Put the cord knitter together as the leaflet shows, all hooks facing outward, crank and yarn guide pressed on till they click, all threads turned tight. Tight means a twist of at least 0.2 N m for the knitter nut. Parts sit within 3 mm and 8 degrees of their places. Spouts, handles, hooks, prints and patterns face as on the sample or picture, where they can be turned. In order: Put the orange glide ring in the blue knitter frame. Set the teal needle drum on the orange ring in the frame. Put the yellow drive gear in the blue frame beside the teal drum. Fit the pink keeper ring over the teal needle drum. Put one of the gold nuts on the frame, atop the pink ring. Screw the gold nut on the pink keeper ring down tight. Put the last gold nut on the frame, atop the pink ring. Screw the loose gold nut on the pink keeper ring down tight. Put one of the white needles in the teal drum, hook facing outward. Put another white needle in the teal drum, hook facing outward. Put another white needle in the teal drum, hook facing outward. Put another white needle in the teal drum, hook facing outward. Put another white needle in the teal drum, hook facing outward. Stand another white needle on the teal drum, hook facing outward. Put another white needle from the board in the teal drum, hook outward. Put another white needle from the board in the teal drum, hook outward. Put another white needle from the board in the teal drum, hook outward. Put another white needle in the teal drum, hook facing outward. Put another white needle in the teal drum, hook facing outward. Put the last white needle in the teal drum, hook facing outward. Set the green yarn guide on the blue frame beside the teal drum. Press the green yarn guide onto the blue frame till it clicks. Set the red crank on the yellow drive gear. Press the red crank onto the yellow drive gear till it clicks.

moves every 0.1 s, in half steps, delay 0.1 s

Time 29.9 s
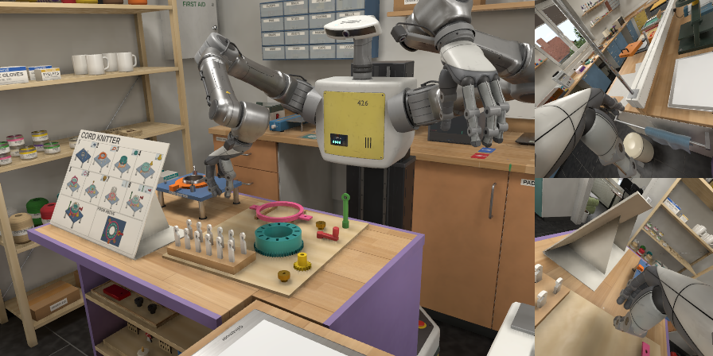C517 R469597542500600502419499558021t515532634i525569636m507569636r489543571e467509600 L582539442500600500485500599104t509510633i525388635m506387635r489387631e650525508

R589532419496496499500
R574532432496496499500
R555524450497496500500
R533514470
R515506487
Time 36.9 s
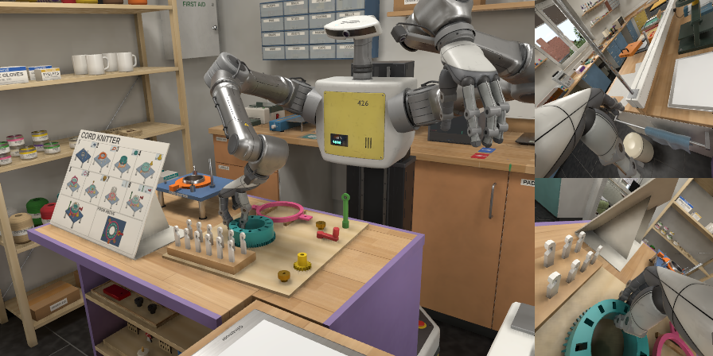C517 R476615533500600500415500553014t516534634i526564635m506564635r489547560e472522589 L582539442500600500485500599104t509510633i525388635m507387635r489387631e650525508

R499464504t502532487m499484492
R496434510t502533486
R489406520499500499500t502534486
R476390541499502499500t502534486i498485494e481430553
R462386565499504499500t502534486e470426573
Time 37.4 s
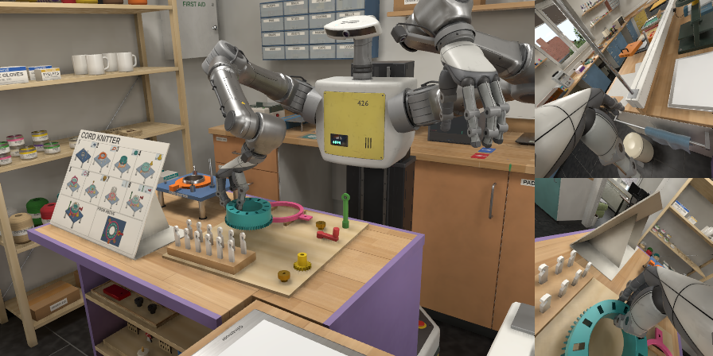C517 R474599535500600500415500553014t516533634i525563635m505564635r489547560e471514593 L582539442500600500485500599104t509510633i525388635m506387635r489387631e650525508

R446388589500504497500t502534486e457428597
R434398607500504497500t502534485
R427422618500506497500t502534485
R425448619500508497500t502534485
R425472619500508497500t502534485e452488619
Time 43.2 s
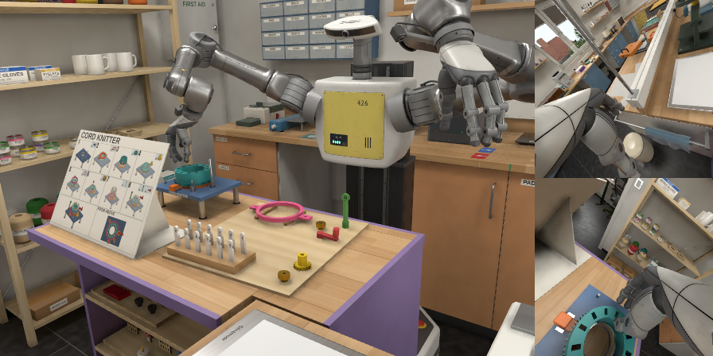C517 R429586608505600495421507561023t515530634i526569636m506570635r489543568e442505676 L582538442500600500485500599104t509510633i525388635m507387635r489387631e650525508

R555496423501474501500
R568500405500468503500
R578498395499464501500e520478393
R582498391499462501500e527480389
R583498389497460503500e531486390
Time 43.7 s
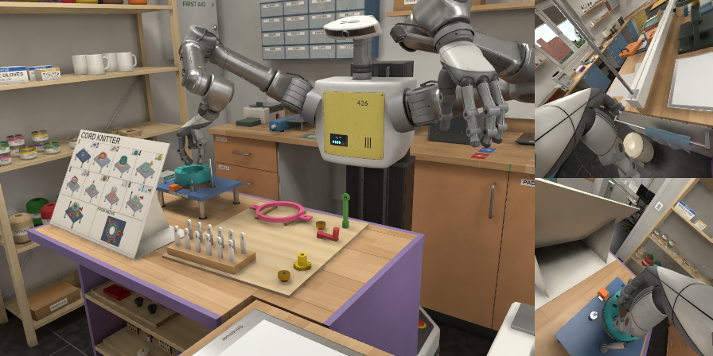C517 R444584586504600497408505540023t515531634i525570635m507570635r489544571e445499654 L582539442501600500485500599104t509510633i525388635m506387635r489387631e650525508

R582498388497460503500e534492392
R580500389497462500500e537500395
R580506389497462500500e540506398
R580514389499460501500e544514399
R579522388499460501500e548522400
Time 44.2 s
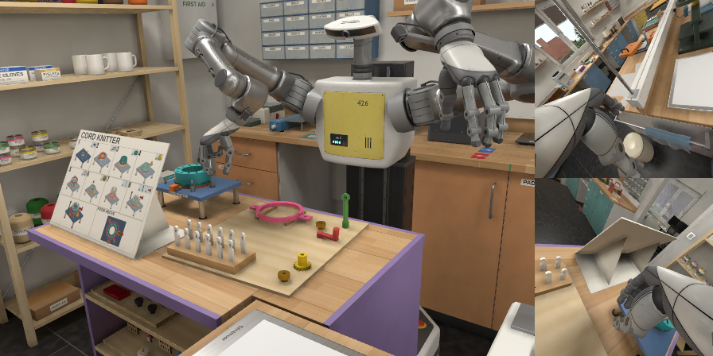C517 R466585556503600498400503504023t515531634i525570635m507570635r489544571e455497626 L582539442500600500485500599104t509510633i525388635m506387635r489387631e650525508

R578530389497462500500e550530405
R579534388497462500500
R579536388497460500500
R579536388496460502500
R578536389496462502500
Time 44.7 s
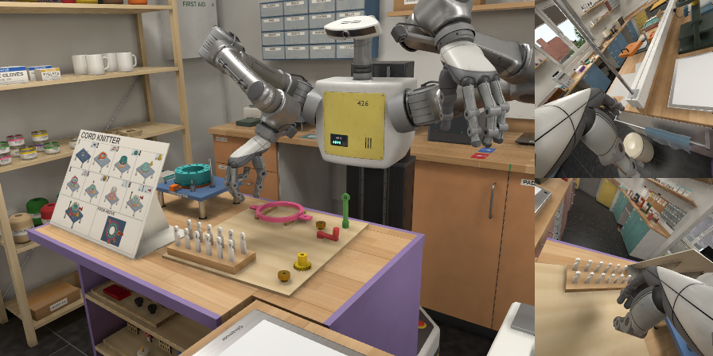C517 R488593525502600500405502468023t515531634i525570635m507570635r489544571e469505600 L582539442500600500485500599104t509510633i525388635m507387635r489387631e650525508

R578534389497462500500
R578534389497460500500
R572534398496464502500
R562532413496470502500
R543524436497476500500
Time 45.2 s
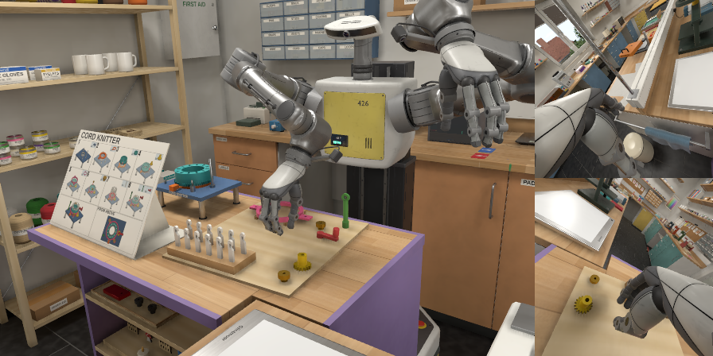C517 R509604495501600501422502438023t515531634i525570635m507570635r489544571e486520581 L582539442500600500485500599104t509510633i525388635m507387635r489387631e650525508

R524514462497484500500
R511504480
R502500491496498499500
R500500497497498500500
hold
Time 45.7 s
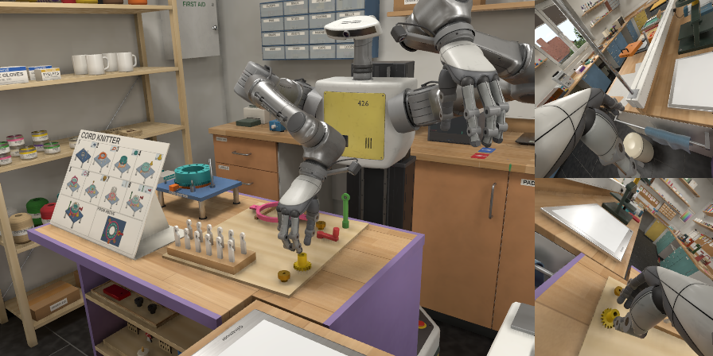C517 R517608484501600501430501428023t515531634i525570635m507570635r489544571e494528575 L582539442500600500485500599104t509510633i525388635m507387635r489387631e650525508

hold
hold
hold
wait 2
R497496506
hold
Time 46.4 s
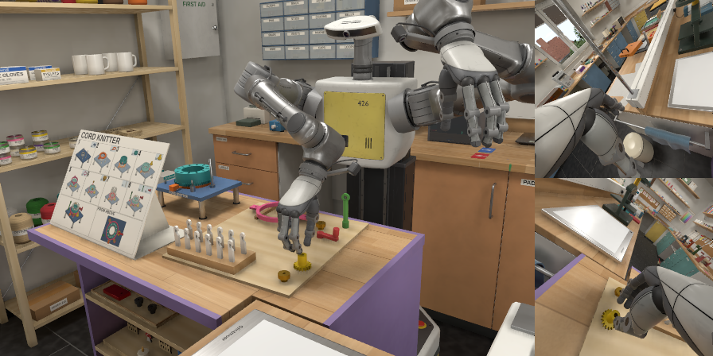C517 R517608484500600500431500428023t515531634i525570635m507570635r489544571e494528575 L582539442500600500485500599104t509510633i525388635m507387635r489387631e650525508

hold
hold
R499506501
R499514501
R500524503
R500530503
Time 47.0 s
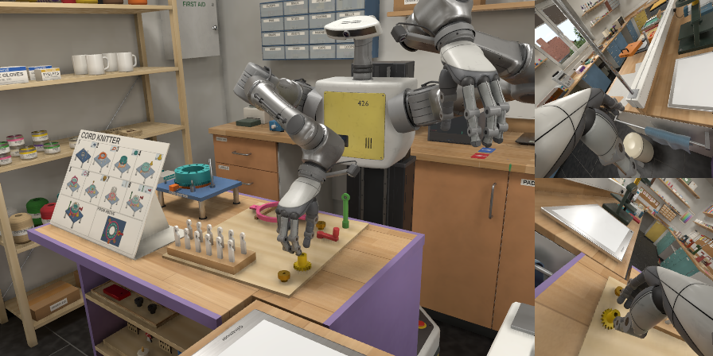C517 R516609484500600500431500428023t515531634i525570635m507570635r489544571e493529575 L582539442500600500485500599104t509510633i525388635m507387635r489387631e650525508

R500526503
R500516503
R500508503
hold
hold
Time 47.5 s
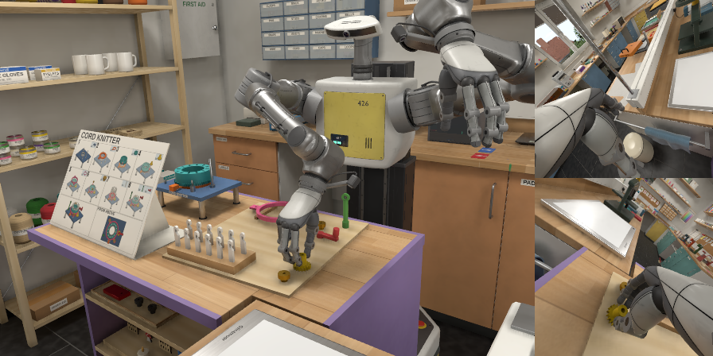C517 R516615484500600500431500428023t515531634i525570635m507570635r489544571e494532574 L582539442500600500485500599104t509510633i525388635m506387635r489387631e650525508

R499496504
Rt500501500i500499500m500499500
Rt501505500i500496500m500495500
hold
Rt501504500i500496500m500495500
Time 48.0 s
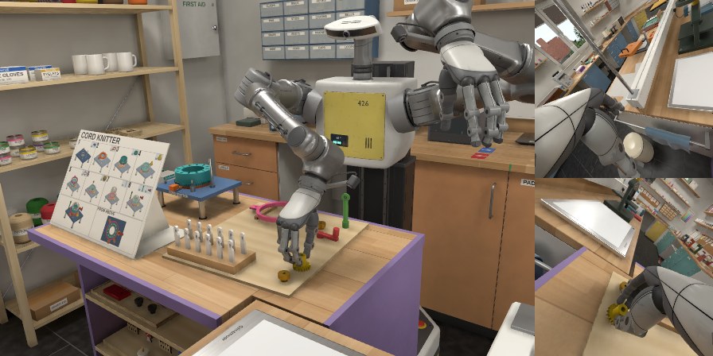C517 R516615484500600500431500428018t516533634i525568635m507567635r489544571e494532574 L582539442500600500485500599104t509510633i525388635m507387635r489387631e650525508

Rt500499500i500496500m500498500
Ri500498500m500501500
Rt501509497i500498499m500497498
Rt502518495i499496498m500493497r500500497
Rt501513497m500494498
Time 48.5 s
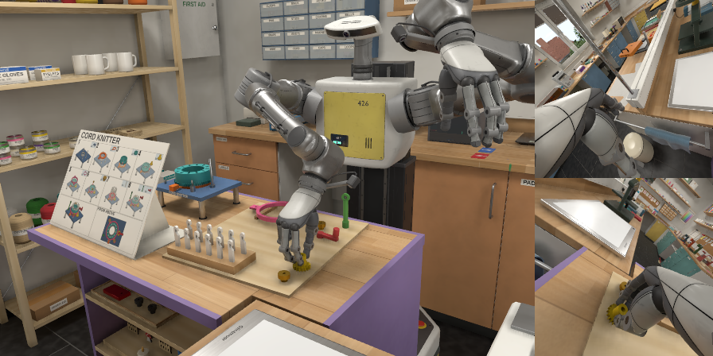C517 R516615484500600500431500428013t516535634i526565635m507565635r489544571e494532574 L582539442500600500485500599104t509510633i525388635m507387635r489387631e650525508

Rt501512497i499494498m500494498r500500497
Rt501513496i499493498m499493497r500500497
Rt501514496i499492498m499492497r500500497
Rt501514496r500500497
R500496503t501515495i498492497r500501497
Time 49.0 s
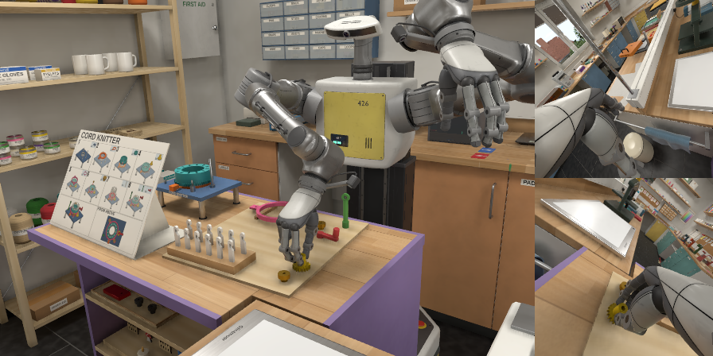C517 R516615484500600500431500428011t516537634i526565635m506564635r489544565e494532574 L582539442500600500485500599104t509510633i525388635m506387635r489387631e650525508

R500482503t501516495i498492497r500501497
R500464503t501516495r500501497
R499434507t501516494i499491497m500493497r500501498
R496408510t501517494
R485392525t501518494i498490497m500492497r500502499
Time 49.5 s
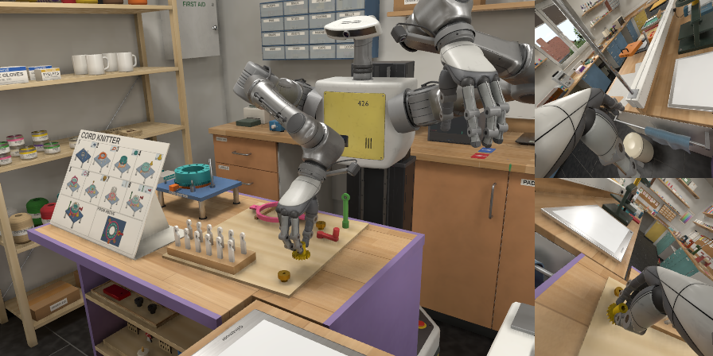C517 R516605484500600500431500428011t516537634i526565635m506564635r489545561e493528576 L582539442500600500485500599104t509510633i525388635m507387635r489387631e650525508

R474388546t501518493m500491496
R458390572t501519493e447418560
R444398596500502500500t501519493i498489496
R435422612t501518494
R430448620503502500500t501518494
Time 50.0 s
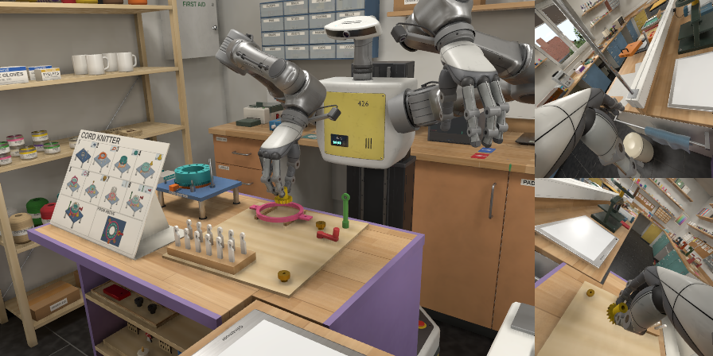C517 R506578501500600499430499428010t516538634i526565635m507564635r489547560e481506590 L582539442500600500485500599104t509510633i525388635m507387635r489387631e650525508

R427474623504504498500t501519493
R426492622t501519493
R426500622t501519493e429484603
R427500623503502500500t501519493
R429500625503504500500t501519493
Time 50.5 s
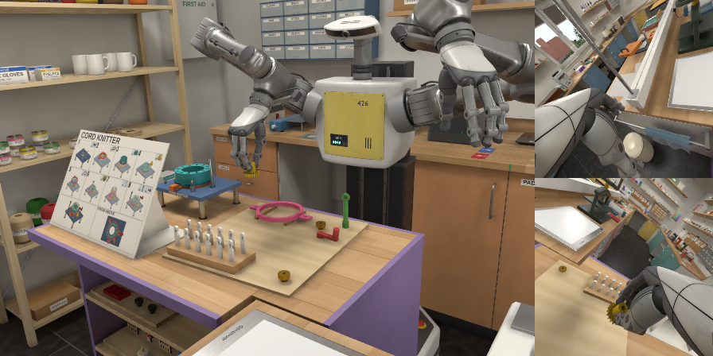C517 R487573533500600499429500429010t516537634i526565635m507563635r489547560e460496619 L582539442500600500485500599104t509510633i525388635m507387635r489387631e650525508

R429500625t501519493
R427500623503502500500t501519493
R427502623503502500500t501519493e462518636
R427502623503504500500t501519493e472524640
R431500619t501519493e479534641
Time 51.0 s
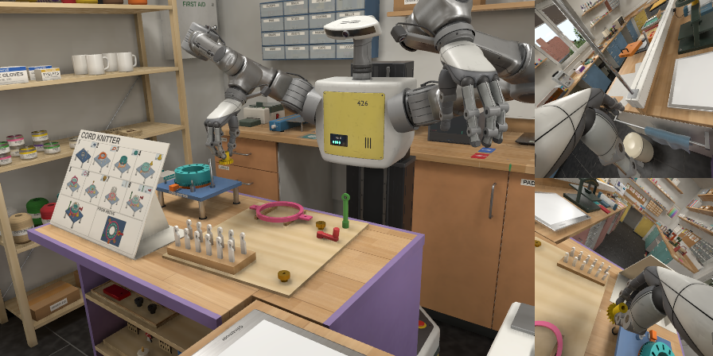C517 R468573565500600499428500431010t516537634i526565635m507563635r489547560e446498654 L582539442500600500485500599104t509510633i525388635m507387635r489387631e650525508

R438500606t501519493e489536626
R450502587503502500500t501519493
R466506558t501519494
R481506532t501519494
R491504516t501519493
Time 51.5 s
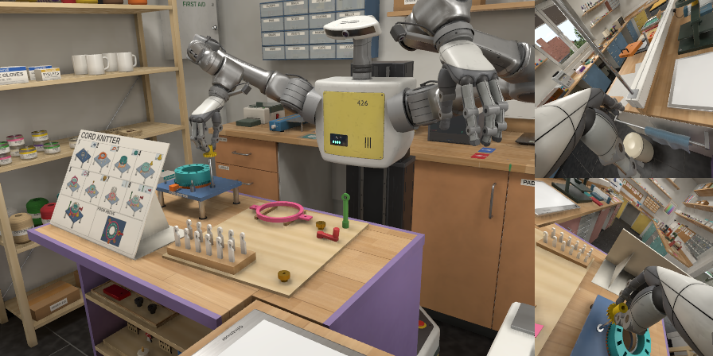C517 R454574588501600500426500432010t516537634i526565635m507563635r489547560e443507685 L582538442500600500485500599104t509510633i525388635m507387635r489387631e650525508

R498502509t501519493
Rt500519493
Rt500518493
Rt500518493
Rt500518493
Rt500518494
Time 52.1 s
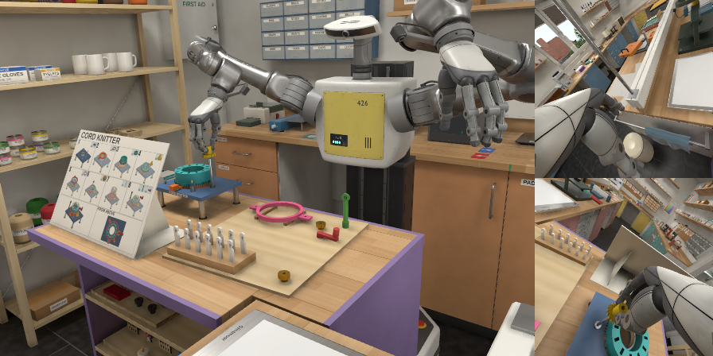C517 R453574589500600501426501432010t516537634i526565635m507563635r489547560e443508688 L582539442500600500485500599104t509510633i525388635m506387635r489387631e650525508

Rt500518494
Rt500518494
R504500501t500519493
Rt500519493
R501498501t500519493
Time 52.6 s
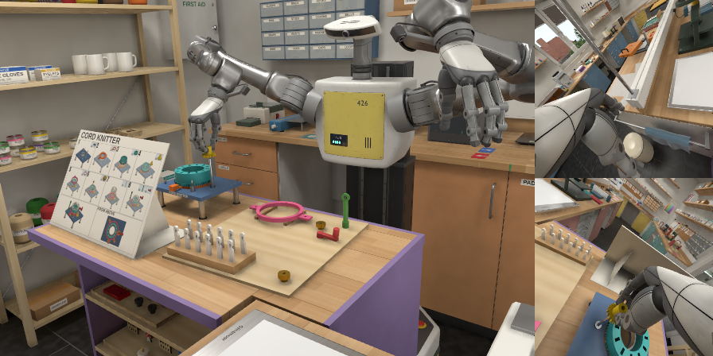C517 R454575589500600501426501432010t516537634i526565635m507563635r489547560e443508688 L582539442500600500485500599104t509510633i525388635m507387635r489387631e650525508

Rt500519494
Rt500519494
R501498501499504499500t500519494
R503498503497508500500t500519493i497489496
R503500506499514501500t500519493
R505500507499518501500t500519493
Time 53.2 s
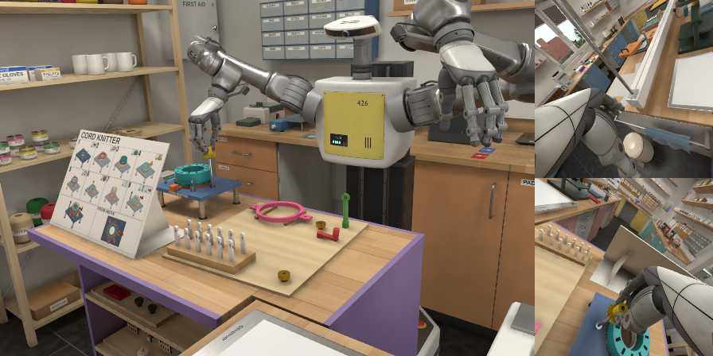C517 R454574589501600500424500434011t516537634i526565635m507563635r489547560e443508687 L582539442500600500485500599104t509510633i525388635m507387635r489387631e650525508

R504502504499516501500t500519493
R503510503t500519493
R500514503t500519493
R500512503t500519493
R501508501t500519493
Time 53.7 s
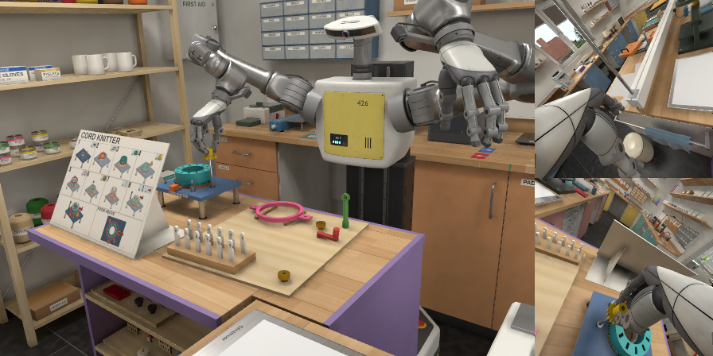C517 R454576589500600499418499443011t516537634i525565635m506563635r489547560e443507684 L582539442500600500485500599104t509510633i525388635m506387635r489387631e650525508

Rt500519493
Rt500519493
Rt500519493
Rt499519493
R500502503t499519493
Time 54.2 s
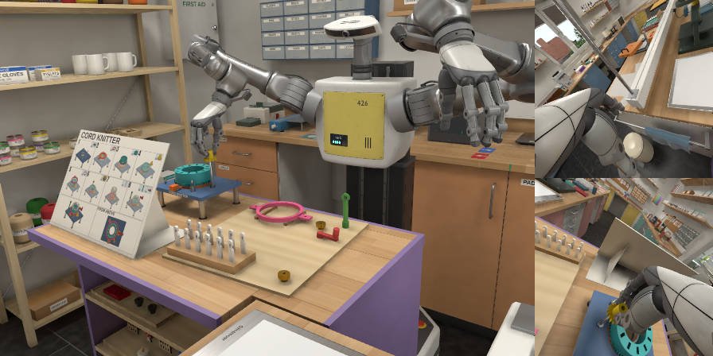C517 R454578589500600499418499442011t516537634i525565635m506563635r489547560e443507684 L582539442500600500485500599104t509510633i525388635m506387635r489387631e650525508

R500510503t499519493
R500522503t499519493
R501534501t499519493
R501544501t499519493e494502480
R500548503t499519493
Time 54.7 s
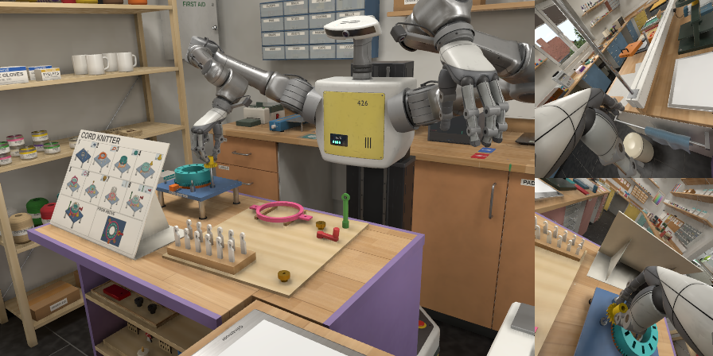C517 R454584589500600499418499442011t516537634i525565635m506563635r489547560e442508682 L582539442500600500485500599104t509510633i525388635m507387635r489387631e650525508

R502548504t499519493
R502548504t499519493
R501540501t499519493
R501528501t499518493
R500514503t499518493
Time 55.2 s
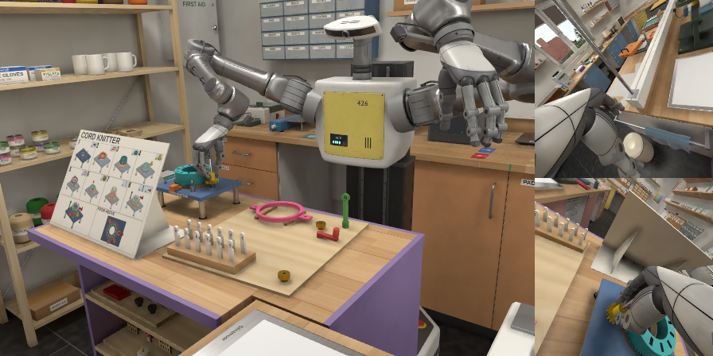C517 R454596589500600499418499442011t516537634i525565635m506563635r489547560e440511677 L582539442500600500485500599104t509510633i525388635m507387635r489387631e650525508

Rt499519493
Rt499519493
Rt498519493
Rt498519493
Rt499510497i499494498m500496498
Rt500501500i500500501m500499500
Rt500499500i500501500m500501500
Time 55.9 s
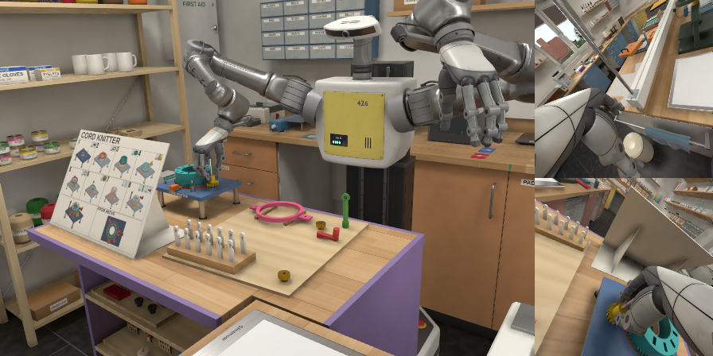C517 R454597589500600499418499442011t516536634i525565635m506564635r489547560e439511677 L582539442500600500485500599104t509510633i525388635m507387635r489387631e650525508

R501500501
R501500501t500500499i500501499m500501499
Rt500499500i500501500m500501500
Rt499496500i500505500m500505500
Ri499505500m500505500
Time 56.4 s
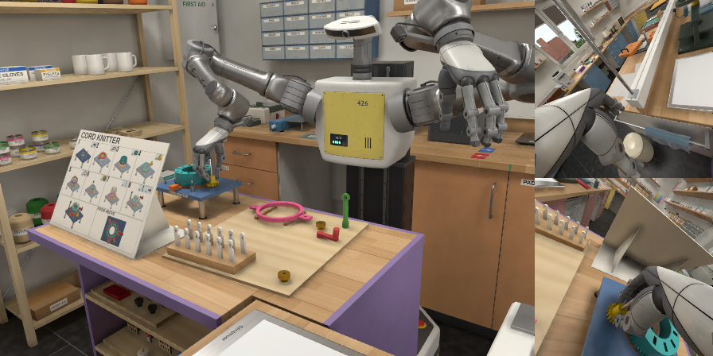C517 R454597589500600499418499442016t516534634i525568635m506565635r489547560e439511676 L582539442500600500485500599104t509510633i525388635m506387635r489387631e650525508

Ri500503500m500505500r500499502
Rr500498505
R500490503r500499506
R500476503r500499506
R501452501t500499500r500499505
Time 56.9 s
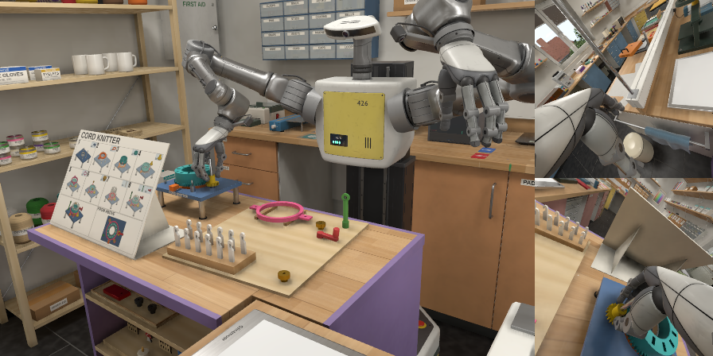C517 R454596589500600499418499442024t515531634i525572635m506571635r489545566e439511677 L582539442500600500485500599104t509510633i525388635m506387635r489387631e650525508

R501424501r500498504
R501418501r500499503e515478525
R501432501
R511458497500498500500
R525482491500492500500
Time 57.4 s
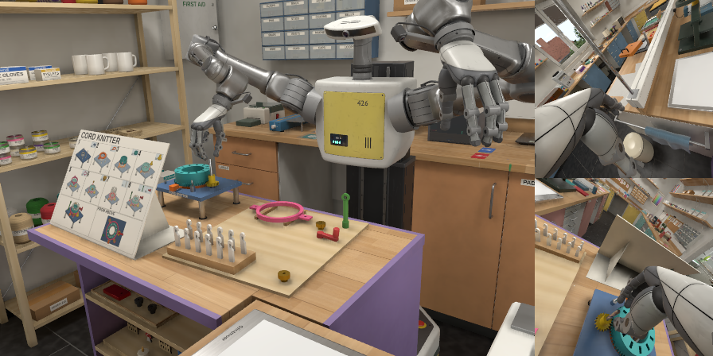C517 R455579589500600499418499442025t515530634i525572635m506571635r489544571e443507683 L582538442500600500485500599104t509510633i525388635m507387635r489387631e650525508

R547504478501484499500
R572520466501478499500
R593538458500472500500e499478404
R606560453500466500500e502484380
R597576456500468500500
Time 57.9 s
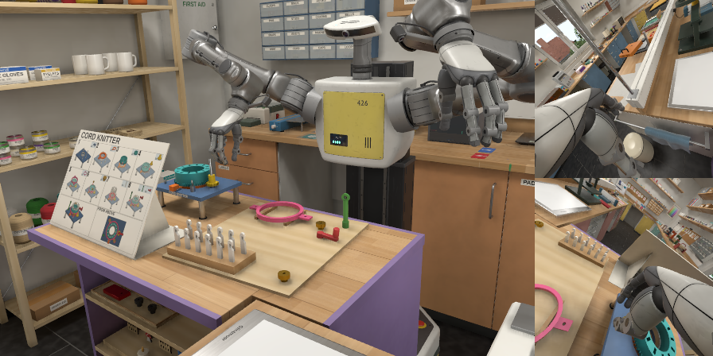C517 R472584581500600499431499428025t515530634i525572635m506571635r489544571e443503670 L582538442501600500485500599104t509510633i525388635m507387635r489387631e650525508

R575586466500476500500
R549588480499484499500
R525582493499492499500
R510566501499496499500e492540452
R503542503e496524472
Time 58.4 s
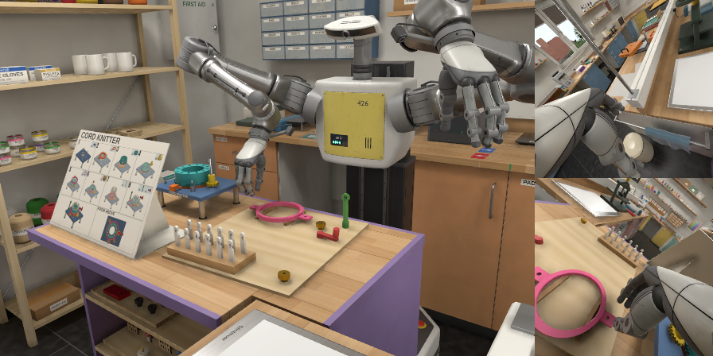C517 R487606574500600500444500417025t515530634i525572635m506571635r489544571e442509641 L582539442500600500485500599104t509510633i525388635m506387635r489387631e650525508

R500520503
R500508503
R499502501
hold
hold
hold
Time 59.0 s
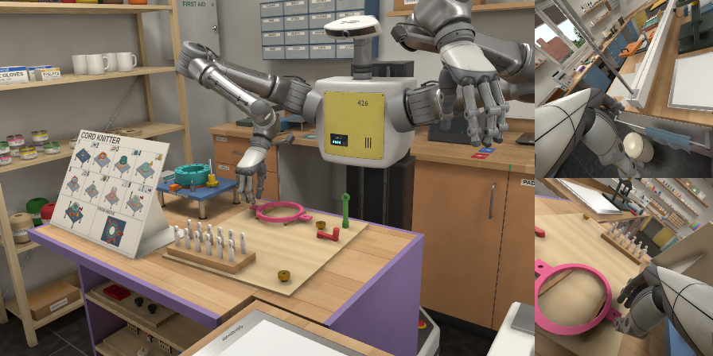C517 R487611574500600500444500417025t515530634i525572635m506571635r489544571e442512637 L582539442500600500485500599104t509510633i525388635m507387635r489387631e650525508

hold
R500506503
R500512503
R500522503
R500530503
R500526503
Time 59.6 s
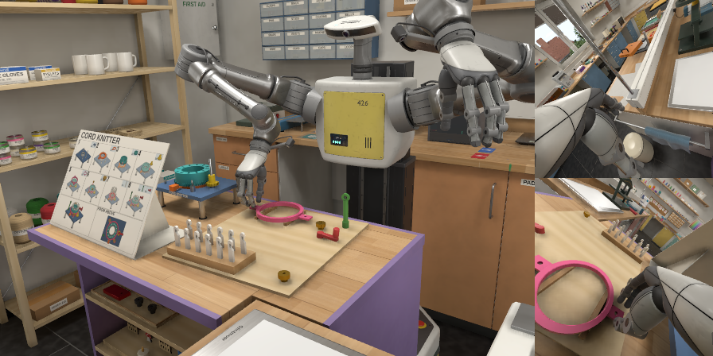C517 R487615574500600500444500417025t515530634i525572635m506571635r489544571e441515635 L582539442500600500485500599104t509510633i525388635m507387635r489387631e650525508

R501516501
hold
R500500503
hold
hold
hold
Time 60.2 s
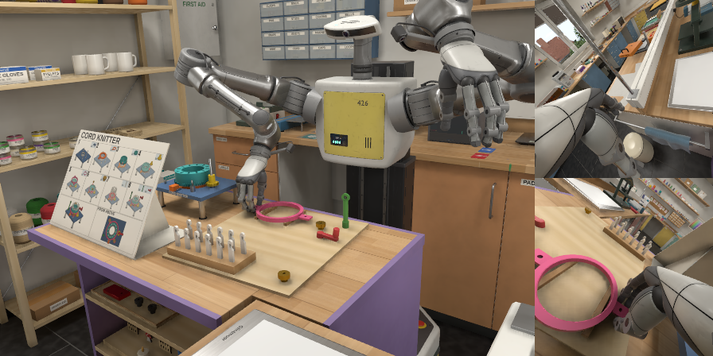C517 R487618574500600500444500417025t515530634i525572635m506571635r489544571e441518633 L582539442500600500485500599104t509510633i525388635m507387635r489387631e650525508

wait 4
R499500501t500503500i500497500m500497500
Rt501504500i500495500m500496500
Ri500495500m500496500
Rt500501500i500499500m501500500
Rt501516496i499494498m500494498r500500499
Rt503531488i498486495m499487494r500500497
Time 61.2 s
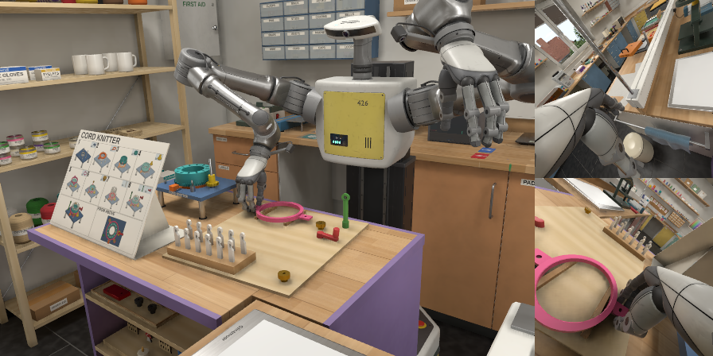C517 R487618574500600500444500417021t515531634i526568636m507569635r489544571e441518633 L582539442500600500485500599104t509510633i525388635m507387635r489387631e650525508

Rt505540481i497480492m499481491
R500498503t505538482r500500497
Rt505538482i497478492m499480491r500500497
Rt504538482r500500497
Rt505538482i496479492r500500497
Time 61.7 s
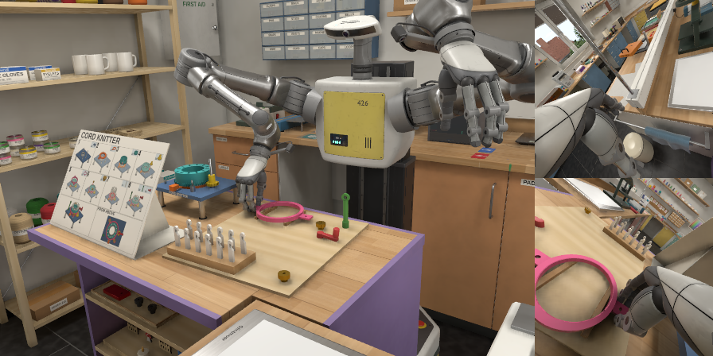C517 R487618574500600500444500417017t516534634i527568635m508568635r489544566e441518633 L582539442500600500485500599104t509510633i525388635m507387635r489387631e650525508

Rt505539481r500501497
Rt505539481r500501497
R500490503t505539481r500501497
R500476503t505539481
R499452504500502500500t505538481r500501498
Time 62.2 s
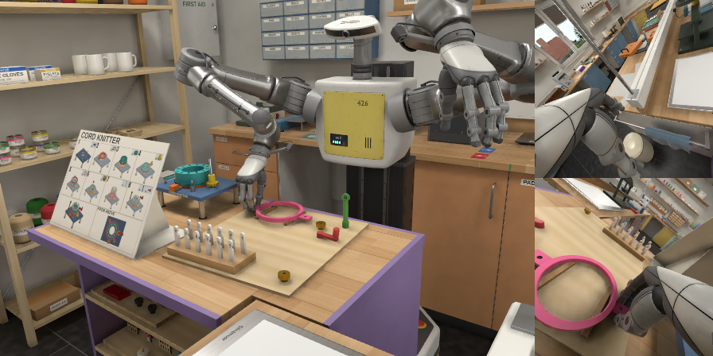C517 R487617574500600500444500417017t516534634i525568636m508568635r489545562e441517634 L582539442500600500485500599104t509510633i525388635m507387635r489387631e650525508

R495424509500504500500t505538481r499502499
R482404519500508500500t505538481e510440575
R467394535499514499500t505538482e508444603
R451392550496524499500t505538482e505460627
R433396566496532499500t504538482e504482646
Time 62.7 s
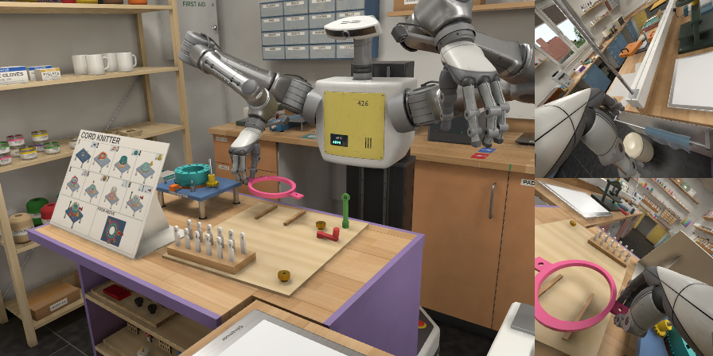C517 R482594579500600499437499422017t516534634i525568636m508568635r488547560e442505651 L582539442500600500485500599104t509510633i525388635m506387635r489387631e650525508

R424416577496536499500t504538482e504504646
R420444581496538499500t504538482e505524633
R417470581497538497500t504538482e508538621
R417490581497538497500t504538482
R417498581496540499500t504538482
